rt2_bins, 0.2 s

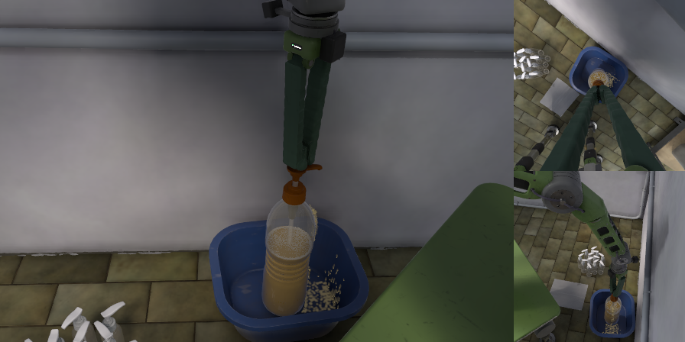R 573 -273 394, 0 0 -100, 0 -100 0, 0. Camera 185 294 892, 51 -60 -62, -75 -67 3

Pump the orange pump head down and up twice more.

0 128 128 121 128 128 128 255
